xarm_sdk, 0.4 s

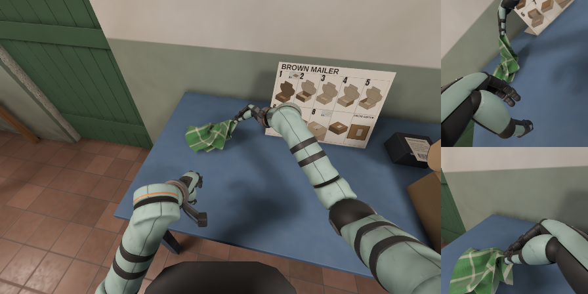R 614 -56 154, 7 74 -66, 100 -10 0, 0, tips 12 37 105, 17 43 106, 3 40 105. L 346 69 122, 7 -9 -99, -98 17 -8, 35, tips 13 -16 104, 18 -62 105, 4 -63 105. Base. Head 0 46. Camera 116 0 607, 63 0 -77, 0 -100 0
right.set_servo_cartesian([614.5, -56.4, 154.5, 179.8, -48.4, 84.6])
right.set_gripper_position(0)
right.move_thumb(11.8, 37.1, 105.2)
right.move_index(16.8, 42.9, 105.7)
right.move_middle(3.3, 40.4, 105.4)
left.set_servo_cartesian([345.9, 69.0, 122.1, -175.4, -4.4, -100.1])
left.set_gripper_position(364)
left.move_thumb(12.8, -15.6, 104.4)
left.move_index(17.7, -62.5, 105.3)
left.move_middle(3.6, -63.0, 105.4)
base.move(0.0, 0.0, 0.0)
head.move(0.0, 45.7)

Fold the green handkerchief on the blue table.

right.set_servo_cartesian([589.6, -60.7, 197.4, 179.5, -46.4, 86.5])
right.move_thumb(14.0, 52.5, 99.9)
right.move_index(16.4, 31.0, 100.7)
right.move_middle(3.8, 35.9, 103.2)
left.set_servo_cartesian([345.8, 69.1, 122.2, -175.4, -4.4, -100.1])
left.set_gripper_position(369)
left.move_thumb(13.2, -15.3, 103.9)
left.move_index(17.6, -62.4, 105.3)
left.move_middle(3.6, -63.2, 105.5)
base.move(0.0, 0.1, 0.0)
head.move(-0.1, 45.9)
